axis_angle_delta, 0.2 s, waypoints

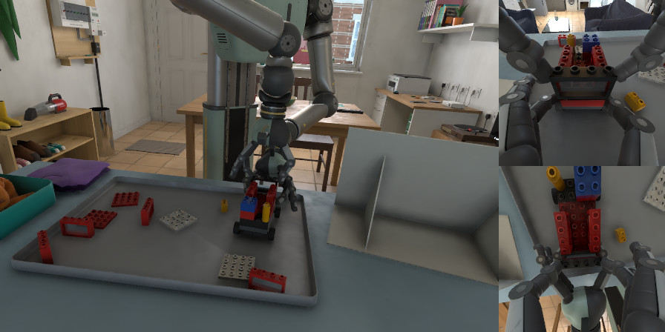R 450 -221 111, 0 -4 -100, -71 -70 2, 56, tips 0 -38 144, 23 79 145, 0 36 146, -23 78 145. L 452 -221 48, 63 -65 -43, -74 -67 -7, 58, tips 0 40 145, 23 -77 145, 0 -36 146, -23 -78 145. Base. Camera 984 -638 410, -76 52 -38, 54 84 6

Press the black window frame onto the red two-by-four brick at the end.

right position: 0.2 -0.1 -0.3; rotation: -0.58 -0.71 -0.40 0.6; gripper: 4.2; thumb: 0.0 3.3 -1.0; index: 0.0 0.0 0.0; middle: 0.0 -4.8 -2.1; ring: 0.0 0.0 0.0
left position: 0.0 0.0 -0.1; rotation: 0.80 -0.28 -0.54 0.4; gripper: 4.3; thumb: 0.0 -1.8 -0.3; index: 0.0 -0.1 -0.1; middle: 0.0 2.7 -0.7; ring: 0.0 0.0 0.0
base: 0.0 0.0 0.0
